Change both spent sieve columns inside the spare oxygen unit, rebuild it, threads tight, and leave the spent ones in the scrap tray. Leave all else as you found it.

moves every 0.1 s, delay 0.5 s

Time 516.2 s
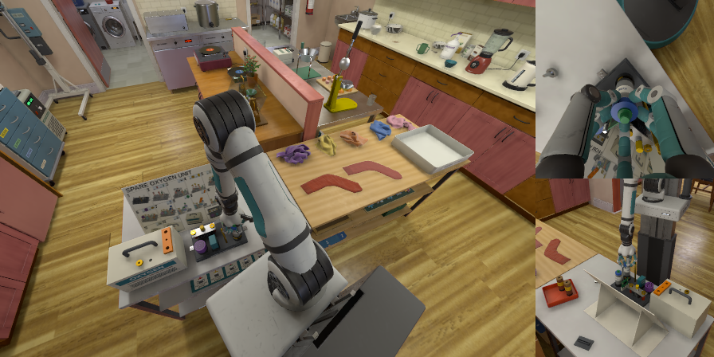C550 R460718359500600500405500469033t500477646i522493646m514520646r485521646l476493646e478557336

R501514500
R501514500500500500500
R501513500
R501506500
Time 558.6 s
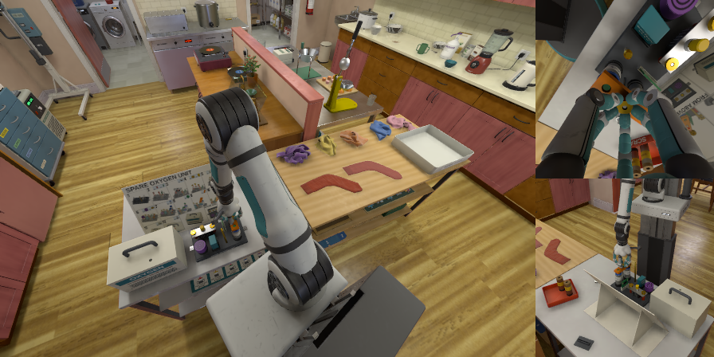C550 R456711368500600500491500600019t500483646i517494646m510515646r490514646l483494646e480555335

R502499500500552500500
R501499500500552500500
R501499500501552500500
R502499500501553500500
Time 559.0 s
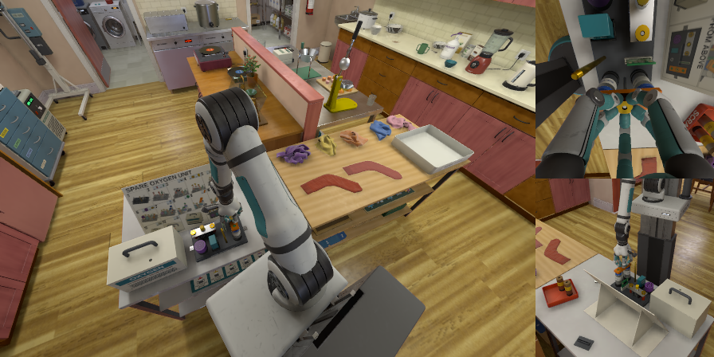C550 R456711368501600500565499576019t500482646i517494646m510515646r490514646l483494646e480555335

R502499500500553500500
R501499500500542500500t500509495i488505493m494490494r508490493l513503493
R501499500500521500500t500501500i499500500m499499500r501499500l501500500
Rt500499500i501500500m500501500r499500500l499500500
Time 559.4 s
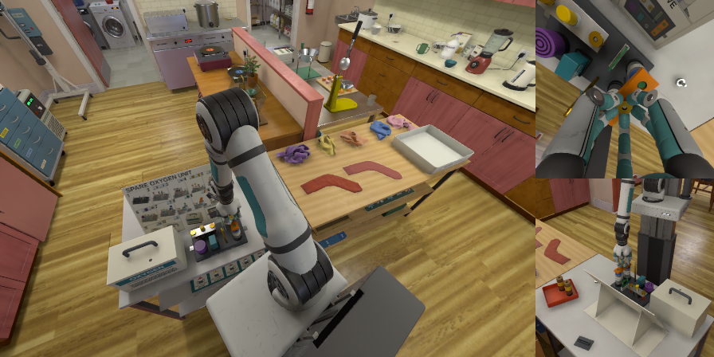C550 R456711368500600500600500507019t500483646i517495646m510515646r489514646l483494646e480555335

R502498499500499500500r499500500
R502498499500498500500t500499499i501500499m500500499l500500499
R501498500500498500500m501500499r500500499l500500499
R501497500500489500500t500497499i503500499m502502499r498502499l497499499
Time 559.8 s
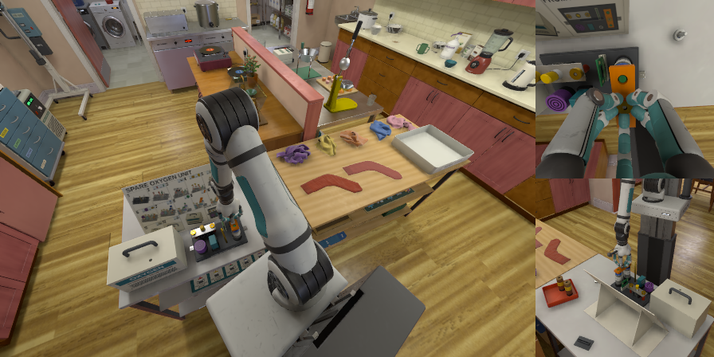C550 R456711368500600500578500438020t500482646i517495646m510515646r489514646l483494646e480555335

R501498500500469500500t500497500m502502500r498503499
R501499499500453500500t500498500
R501499499500448500500i502499501
R502499500500448500500t500499501m501501501r500501501
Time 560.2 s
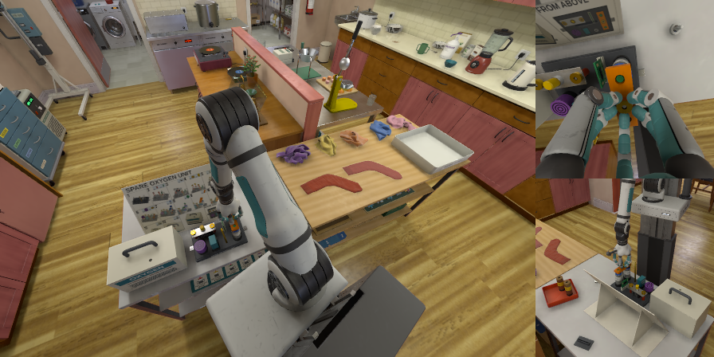C550 R456711368500600500576500435024t500480647i519494647m511516646r488516647l481494647e480555335

R502499500500448500500
R501499500499448500500i501499500
R501499500499448500500
R501500500500448501500
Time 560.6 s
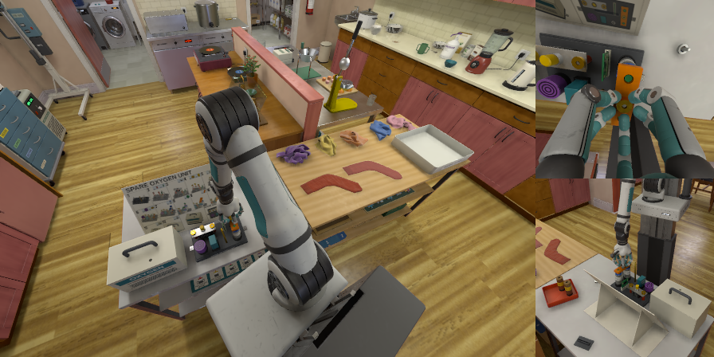C550 R456710368501600500596499472029t500477646i521494646m513518646r486518646l478493646e480554335

R501500499500448501500
R502499499500448500500
R502499500500448500500
R501499500500448500500l500500501
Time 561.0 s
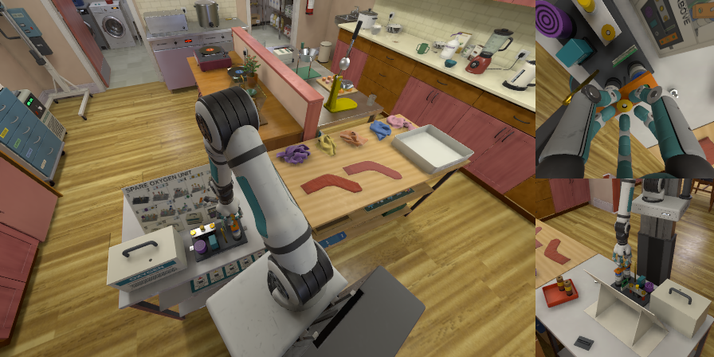C550 R456710368501600500588499548031t500476647i522493647m514519647r486519647l478493646e481554334

R501499500500448500500
R501499500500448500500
R501499500500448500500
R501499499500448500500
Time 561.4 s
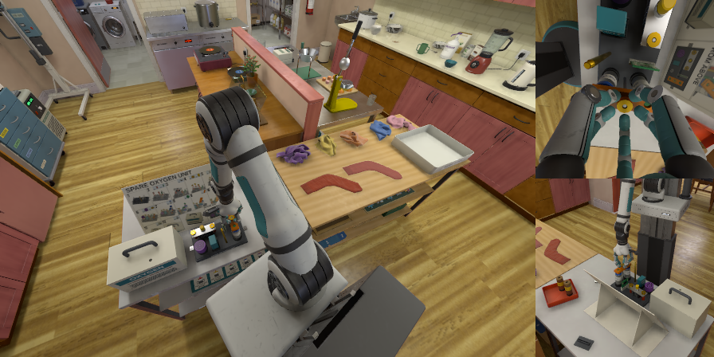C550 R456710368500600500527500596031t500476647i523493647m514519647r486519647l478493646e481554335

R501499499500448500500
R501499500500448500500
R501500500500448500500
R501500500500448500500
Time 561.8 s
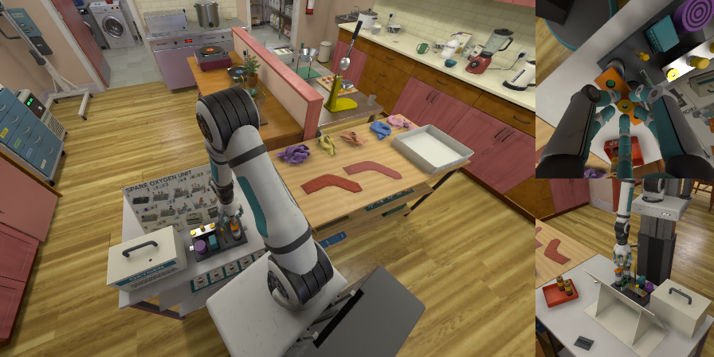C550 R456710368500600500451500587031t500476647i523493647m514519647r486519647l478493647e481554335

R501499500500448500500
R502499499500448500500
R502500499500448500500
R501501500500448500500
